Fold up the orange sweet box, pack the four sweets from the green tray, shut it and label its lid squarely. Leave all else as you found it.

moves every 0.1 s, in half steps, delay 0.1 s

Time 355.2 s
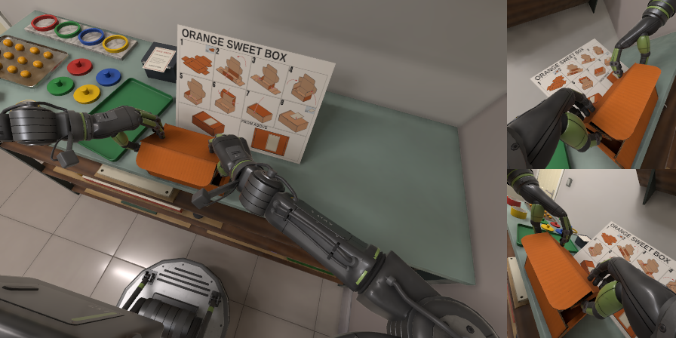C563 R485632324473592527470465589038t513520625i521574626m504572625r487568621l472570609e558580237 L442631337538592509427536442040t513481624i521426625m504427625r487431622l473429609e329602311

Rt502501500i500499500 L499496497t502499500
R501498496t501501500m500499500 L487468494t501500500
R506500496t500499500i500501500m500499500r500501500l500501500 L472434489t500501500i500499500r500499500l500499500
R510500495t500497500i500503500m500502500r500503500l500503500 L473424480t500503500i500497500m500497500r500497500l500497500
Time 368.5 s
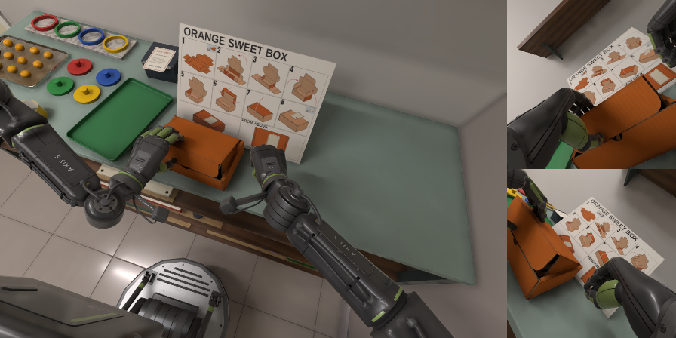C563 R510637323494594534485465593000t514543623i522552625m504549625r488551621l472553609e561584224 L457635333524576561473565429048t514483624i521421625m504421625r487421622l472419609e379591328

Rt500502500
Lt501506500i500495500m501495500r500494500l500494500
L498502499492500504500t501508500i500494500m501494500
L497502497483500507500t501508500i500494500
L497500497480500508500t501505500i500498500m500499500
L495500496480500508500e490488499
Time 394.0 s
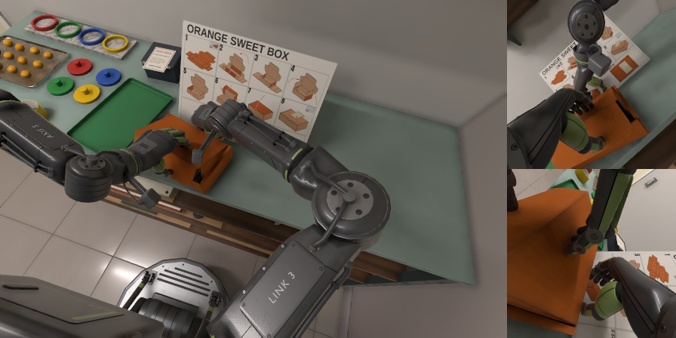C563 R478645354518595525419500559049t515515625i521579626m504579625r488579622l472581609e536575274 L459633326516595526452531418060t516491624i521415625m504416625r487416622l473413609e371585328

L501500504
L502496507497502501500t499498500
Ri500499499 L502492507497502503500
L502492507497500503500
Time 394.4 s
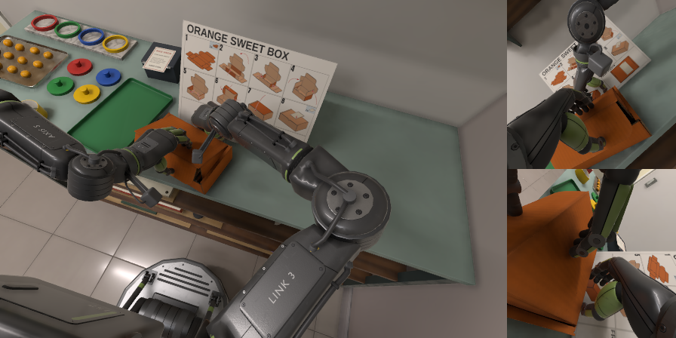C563 R478645354518595525419500559049t515515625i521579626m504579625r488579622l472581609e536575274 L459633327516595526451531418061t516492624i521415625m504416625r487416622l473413609e371586328

Rt504501499 L504494508495500503500t498497500
L504494508495500503500
L504494508
L501496504498500499500
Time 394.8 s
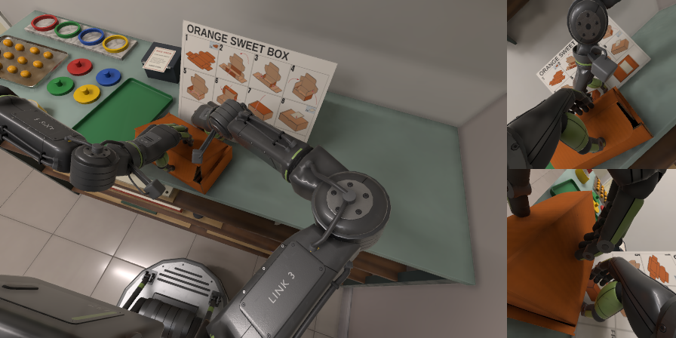C563 R478645354518595525419500559049t515515624i521578625m504579625r488579622l472581609e536575274 L460632328513596523451527417062t515492624i521415625m504416625r487416622l473413609e371584328

Lt499495500
L498498499
Rt503501501
Ri500501500 Lt499497500i500505500m500505500r500505500l500505500
L497498497508500496500t500499500
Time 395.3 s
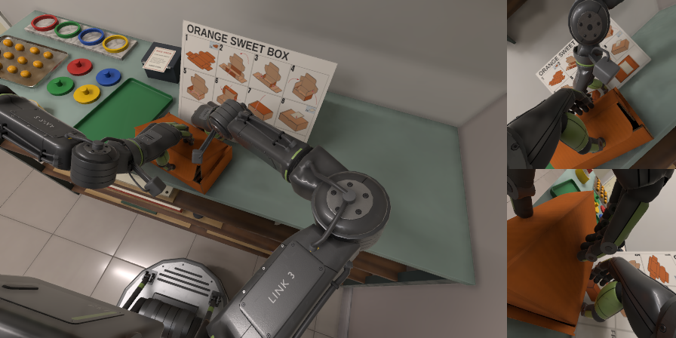C563 R478645354518595525419500559049t515515624i521578625m504579625r488579622l472581609e536575274 L461632329514597522451526417062t515492624i521416625m504416625r487416622l473413609e371584328

L495496496516500491500i500505500m500505500l500504500
L494498494518500489500t500491500m500500499r500503500l500503500
L496498494518500491500m500499500
L497500501t500489500i500502500m500501500r500504500l500504500
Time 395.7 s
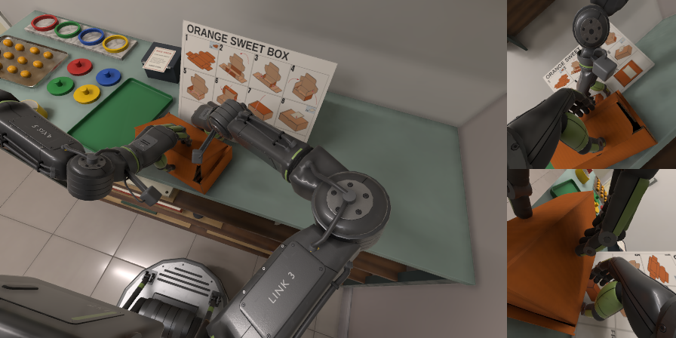C563 R478645354518595525419500559049t515515625i521579625m504579625r488579622l472581609e536575274 L460631328519593532453537420055t515491624i521421625m504421625r487421622l473419609e371586328

L502500507500500500500i500503500e496494501
L505502510495500503500t500492500i500503500m500503500r500504500l500503500
L505502510494500504500t500492500l500503500
Ri500499501 L505500510492500504500t500493499
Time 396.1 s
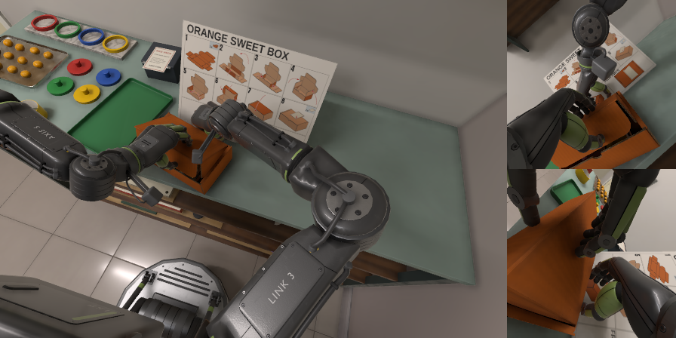C563 R478645354518595525419500559049t515515625i521579625m504579625r488579622l472581609e536575274 L461632329519593532452537420049t516487625i521424625m504422625r487425622l473423609e371586328

L503500509493500502500
Ri500499500 L503500505497500501500t500495499
Lt499496500i500499500r500501500
L499500502t499497500m500499500
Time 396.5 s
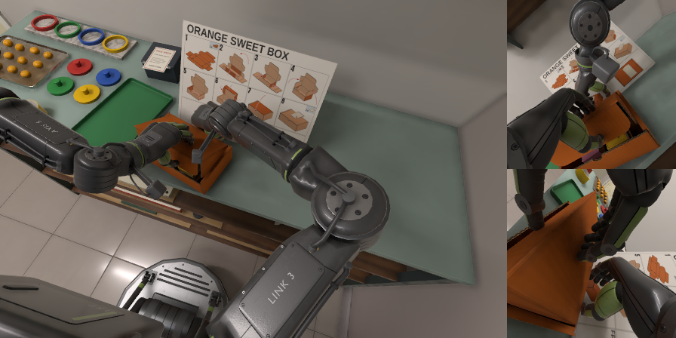C563 R478645354518595525419500559049t515515625i521578626m504579625r488579622l472581609e536575274 L462632331517594529452533419048t516487624i521424625m504423625r487426622l473425609e371585328

Lt499498500
Rt503501499 L498502499i500499500
L495506496508500496500
Ri500501500 L494510492513500492500t500496500i500501500
L493510489516500489500t500494500m500501500
